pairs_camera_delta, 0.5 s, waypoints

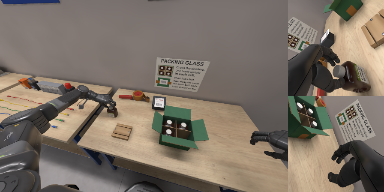R 471 205 385, 14 52 84, -49 -70 52, 31, tips 15 23 125, 24 69 125, 6 70 125, -10 40 66, -21 40 59. L -262 84 756, 25 57 78, -97 13 21, 39, tips 15 -20 124, 24 -74 126, 6 -73 125, -10 -41 66, -21 -40 59. Base. Head 13 40. Camera 657, 0 -77 -64

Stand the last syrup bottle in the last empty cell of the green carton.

R: thumb thumb_x=+0 thumb_y=+0 thumb_z=+0 index index_x=+0 index_y=+0 index_z=+1 middle middle_x=+0 middle_y=+0 middle_z=+0 ring ring_x=+0 ring_y=+0 ring_z=+0 little little_x=+0 little_y=+0 little_z=+0 | L: position x=+0 y=+0 z=+0 rotation rx=+0.2 ry=+0.0 rz=+0.0 grip=-10 thumb thumb_x=+0 thumb_y=-5 thumb_z=+0 index index_x=+0 index_y=+6 index_z=+0 middle middle_x=+0 middle_y=+5 middle_z=+0 ring ring_x=+0 ring_y=+0 ring_z=+0 little little_x=+0 little_y=+0 little_z=+0 | head pan=-0.1 tilt=+0.0
